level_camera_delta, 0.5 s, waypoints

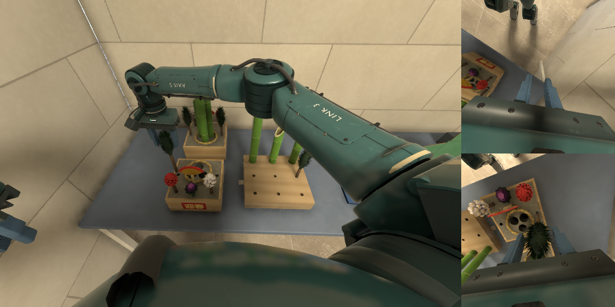R -211 379 417, -1 100 1, -100 -1 10, 56. L -349 292 91, 1 100 0, -93 1 -37, 24. Base. Head -22 46. Camera 637, 0 72 70, 100 0 0

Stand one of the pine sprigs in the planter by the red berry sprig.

R502526500499500499498 L500500500 B500500500
